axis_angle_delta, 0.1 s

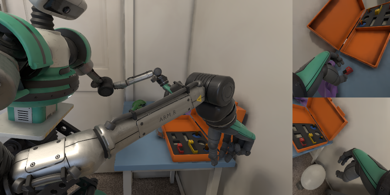R 564 -272 911, 0 0 -100, 90 44 0, 24, tips 15 27 124, 24 66 125, 7 66 125, -10 41 66, -22 39 60. L 578 310 822, 0 -1 -100, -86 51 0, 34, tips 15 -22 124, 24 -71 125, 6 -71 125, -10 -40 66, -22 -39 60. Base. Camera 346 -593 1175, 8 95 -31, 100 -8 3

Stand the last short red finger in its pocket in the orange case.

right position: 0.0 0.0 0.0; thumb: 0.0 0.0 0.0; middle: 0.0 0.0 0.0; ring: 0.0 0.0 0.0; little: 0.0 0.0 0.0
left position: -0.1 -0.1 -0.2; gripper: 3.2; thumb: 0.0 -0.3 0.0; index: -0.1 0.0 0.0; middle: 0.0 0.1 0.0; ring: 0.0 0.0 0.0; little: 0.0 0.0 0.0
base: 0.0 0.0 0.0
